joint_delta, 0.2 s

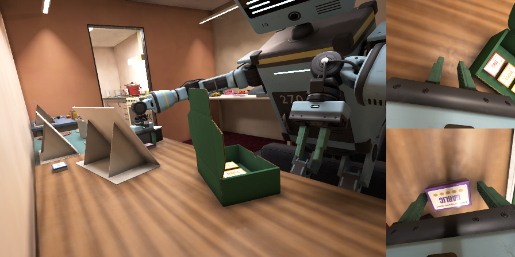R joints 97 67 -75 56 86 -81 -109, 509 -636 15, -1 0 -100, 99 13 -1, 106. L joints 97 48 -69 138 52 -101 81, 452 190 133, 50 3 -87, 4 -100 -1, 30. Torso joints 376. Base. Camera 930 436 321, -55 -81 -21, -81 58 -11

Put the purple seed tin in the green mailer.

R500500500499500500500460 B500500500
